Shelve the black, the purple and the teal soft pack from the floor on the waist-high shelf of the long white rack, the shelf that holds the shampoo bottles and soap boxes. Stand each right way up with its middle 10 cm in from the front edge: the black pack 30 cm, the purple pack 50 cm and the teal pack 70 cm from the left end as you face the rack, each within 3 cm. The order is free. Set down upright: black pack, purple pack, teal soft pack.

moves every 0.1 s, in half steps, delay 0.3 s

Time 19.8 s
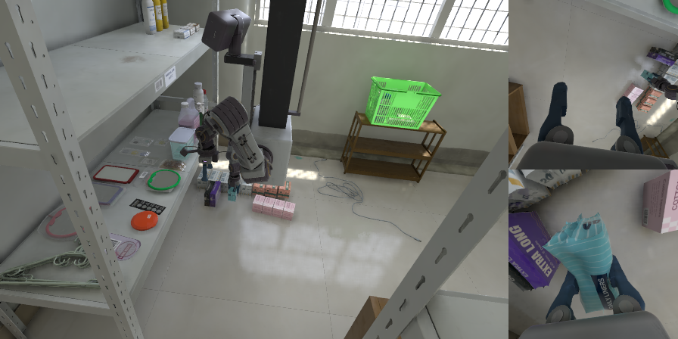C536 R490777578500600500598500478032e489667606 L466670473500600500510500600072e488582425

R438390430500492498500
R438390430500492498500
R440388432502492500500
R443384435502492500500e446436461
R446380441502492500500e455434464
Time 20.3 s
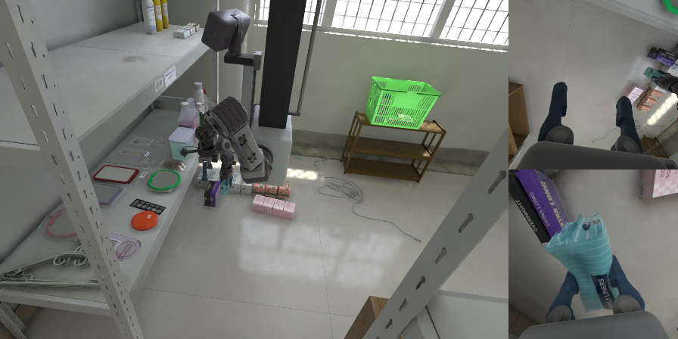C536 R477753564499600499599500483032e481655604 L465670473500600500510500600072e488582425

R451376446502492498500
R456372451
R463370454502496498500
R468366459
R473364464
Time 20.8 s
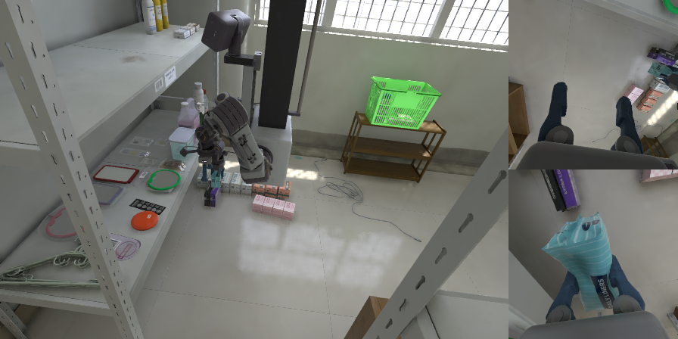C536 R466729552499600500599501489032e472640597 L465670473500600500510500600072e489583425

R478360470e514392477
R481360475e525392479
R483358477e537388479
R486358478e547392479
R488356478e556392475
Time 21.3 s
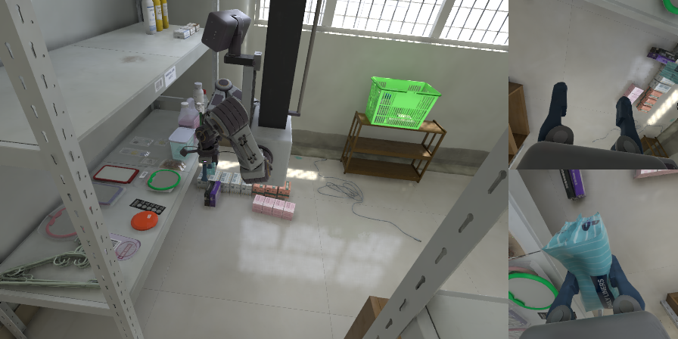C536 R461701545499600500599501489032e473619593 L465670473500600500510500600072e488582425

R488358478e560402473
R488360478e565408467
R488368480e559422465
R490388481
R493416485
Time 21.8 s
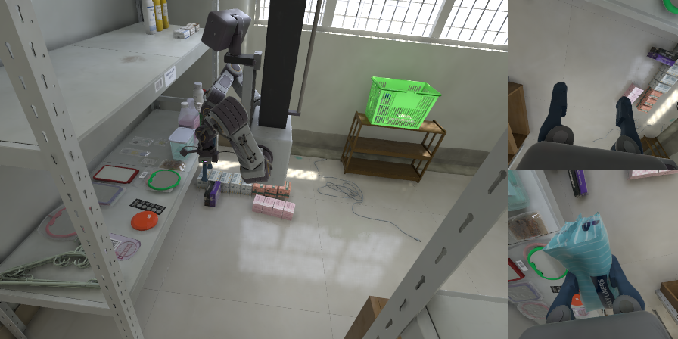C536 R457669540499600500599501489032e484598588 L465670473500600500510500600072e488582425

R496450491
R497476494500500500500
hold
hold
hold
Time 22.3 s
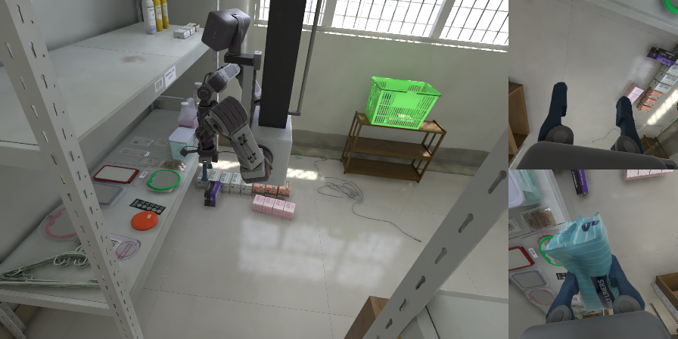C536 R456655538500600500599500489032e490590583 L465670473500600500510500600072e488582425

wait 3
R500498500 L500498500
R500492500 L500494500
R500484500e502486500 L500486500e500488500
R500476500e500476500 L500478500e498478500
R500468500e498466500 L500468500e496466501
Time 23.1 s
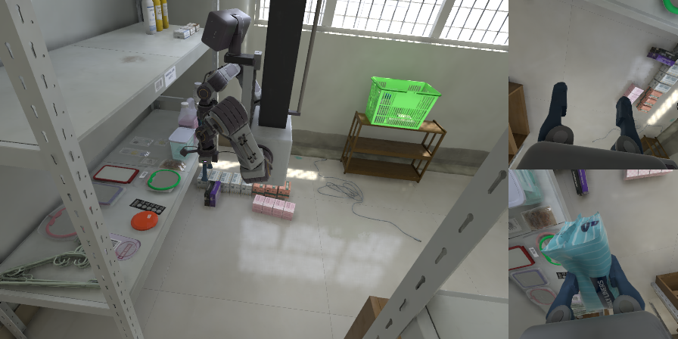C536 R456655538500600500599500489032e491590583 L465669473500600500510500600072e488582425

R500462500e498460500 L500462500e498458500
R500454500e500452500 L500452500e500452500
R500446500e502446500 L500446500e502446500
R500438502e504442497 L500438500e506444497
R500432500e506440497 L500434500e507444497
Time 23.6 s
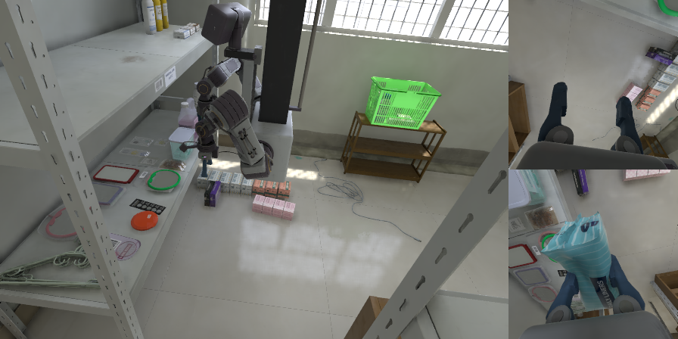C536 R456648538500600500599500489032e491583583 L465663473500600500510500600072e488575425

R500438500e504442497 L500438500e506444497
R500440500e502444498 L500442500e502444500
R500444500e500446500 L500446500e500444500
R500444500e500446500 L500446500e500446500
R500446500e500446500 L500444500e500446500
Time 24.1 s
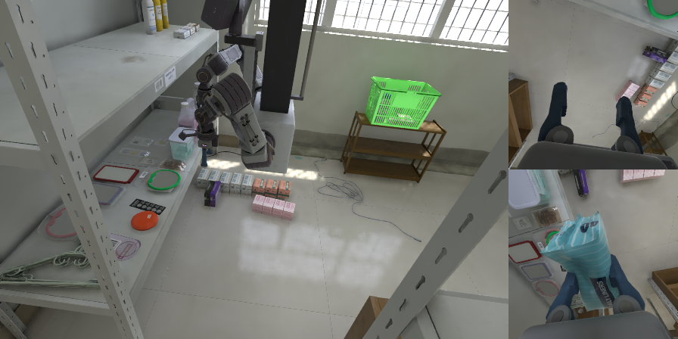C536 R456634538500600500599500490032e491571583 L465649473500600500510500600072e489564425

R500444500e500444500 L500444500e500446500
R500446500e500444500 L500446500e498444500
R500444500e500444500 L500446500e500444500
R498446500e498446500 L500448500e498444500
R500444500e500444500 L500444500e500444500
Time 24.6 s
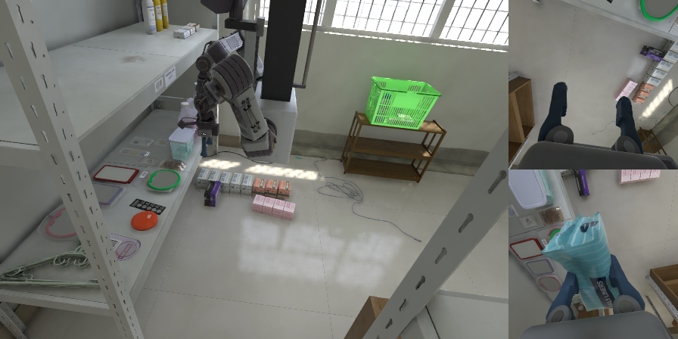C536 R456623538500600500599500489032e491560583 L465637473500600500510500600072e489553425

R500446500e500444500 L500444500e500444500
R500442500e502444500 L500442500e502444500
R500444500e500444500 L500444500e500446500
R500444500e500446500 L500446500e500446500
R500446500e500446500 L500448500e498446500
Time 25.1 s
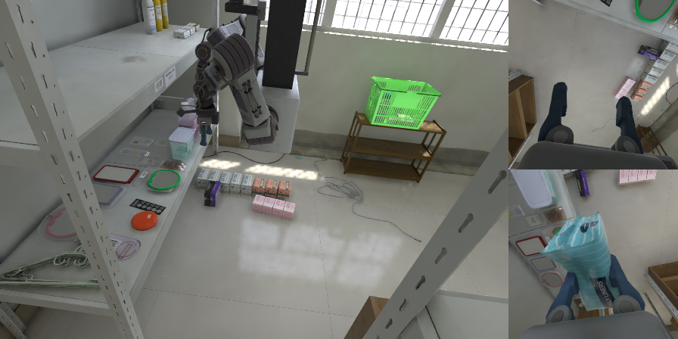C536 R456613538500600500599500489032e491548583 L465627473500600500510500600072e489541425

R500448500e498446500 L500448500e498446502
R500444500e500444500 L500444500e500444500
R500446500e500444500 L500444500e500444500
R500442500e502444500 L500442500e502444500
R500444500e500444500 L500444500e500446500
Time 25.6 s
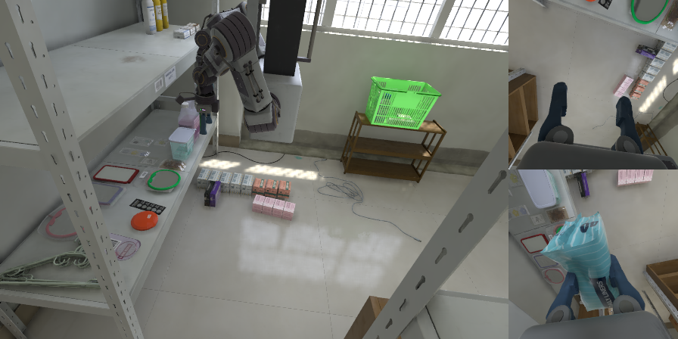C536 R456600538500600500599500489032e491537583 L466615473500600500510500600072e489530425

R500446500e500446500 L500446500e498446500
R500446500e500446500 L500446500e500446500
R500448500e500446500 L500448500e498446502
R500444500e500446500 L500446500e500446502
R500444500e500446500 L500446500e500446500
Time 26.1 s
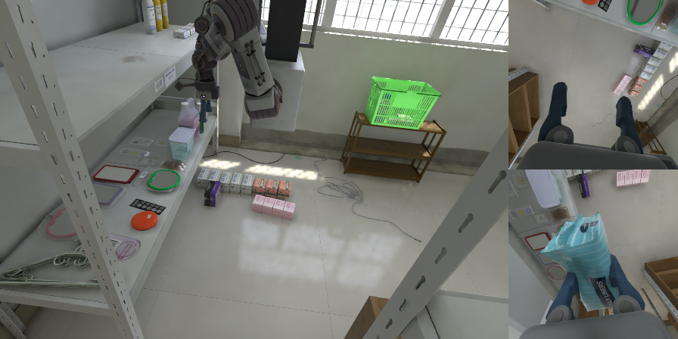C536 R456589538500600500599500489032e491526583 L465603473500600500510500600072e489519425

R500444500e500446500 L500446500e500446500
R500446500e500446500 L500446500e500446500
R500448500e500446500 L500446500e498446500
R500446500e500446500 L500446500e500446500
R500446500e500446500 L500446500e500446500
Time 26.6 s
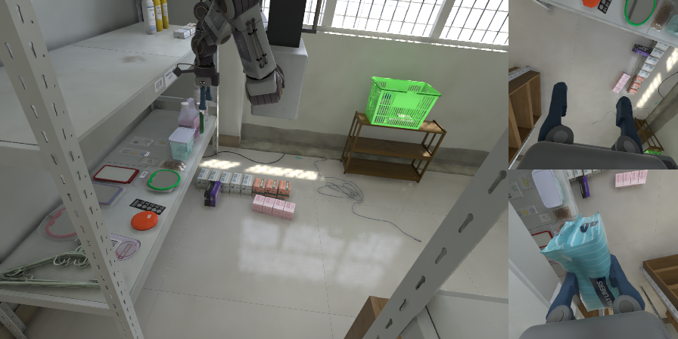C536 R456579538500600500599500489032e491515583 L466593473500600500510500600072e489507425

R500446500e500446500 L500448500e500446502
R500446500e500446500 L500448500e498446502
R500444500e500444500 L500446500e500446500
R498444500e500444500 L500444500e500446500
R500448500e498446500 L500448500e498446500
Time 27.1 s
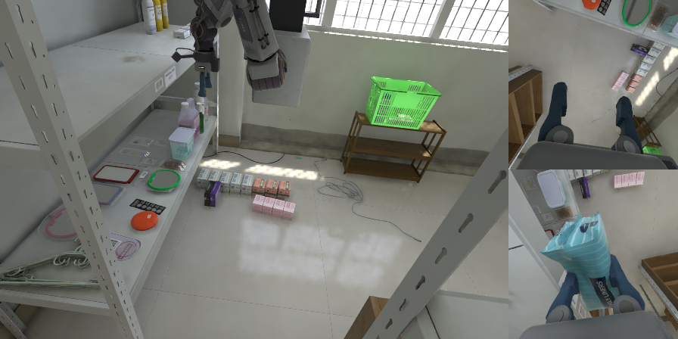C536 R456567538500600500599500489032e491504583 L466581473500600500510500600072e489496425

R500454500e496448501 L500454500e494446503
R500464500e494456503 L500464500e491452504
R500472500e496466501 L500472500e493464503
R500480500e498478500 L500480500e496478501
Le500488500
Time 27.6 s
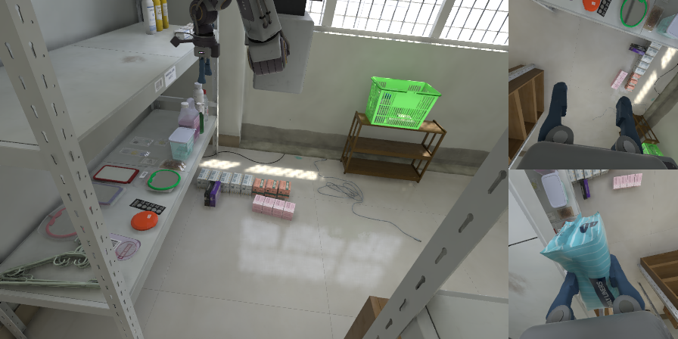C536 R456557538499600500599501489032e491493583 L466572473500600500510500600072e489485425

hold
hold
hold
hold
R474500501
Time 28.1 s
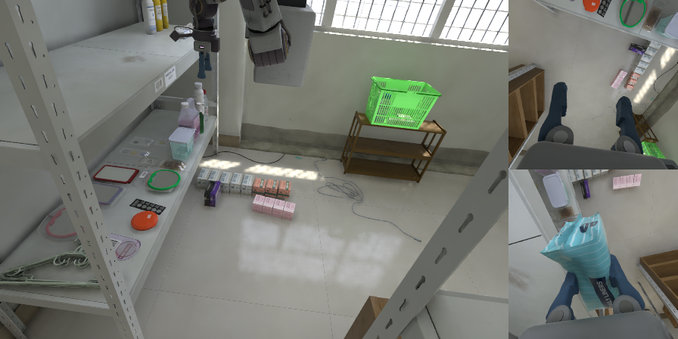C536 R456555538500600500599500489032e490490583 L466570473500600500510500600072e488482425

R443504502e488492468
R407506505e474494446
R383508506
R369508506
R361510508
R359510508500500502500
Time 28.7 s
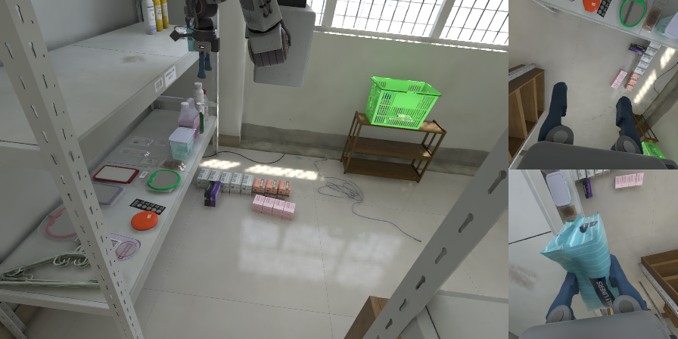C536 R444556538501600500599499489032e487489576 L466570473500600500510500600072e488482425

R363512507500500502500
R379514506
R401518504
R433524502
R460530501
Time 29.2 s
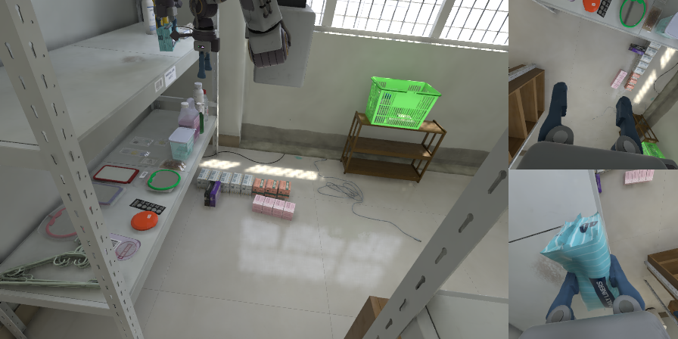C536 R417559540502600500599498489032e473497556 L465570473500600500510500600072e488482425

R480534500
R490536500
R496538501
R498538500500500500540
R500526500
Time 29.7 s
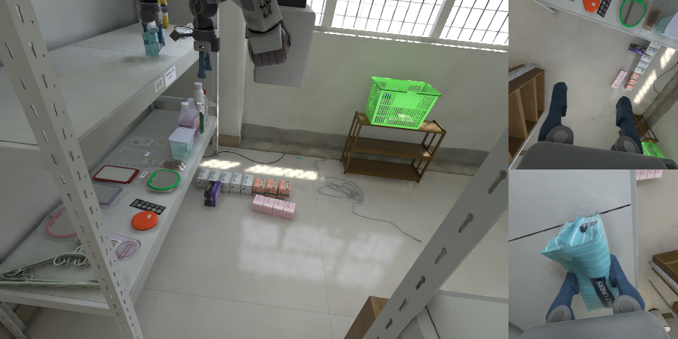C536 R408565540501600500599499489032e468505550 L466570473500600500510500600072e488482425

R500514500
hold
hold
hold
hold
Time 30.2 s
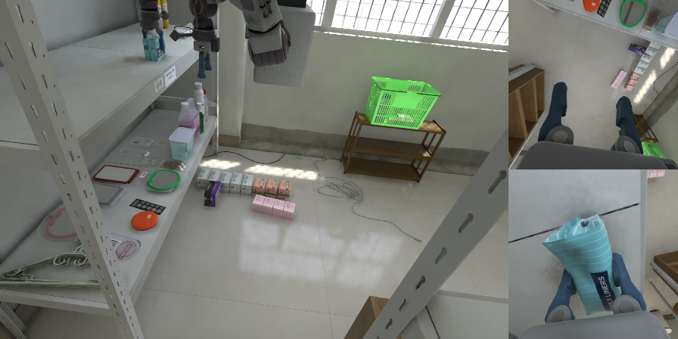C536 R408570540501600500599499489055e466507552 L466570473500600500510500600072e488482425

hold
hold
hold
hold
R500474500
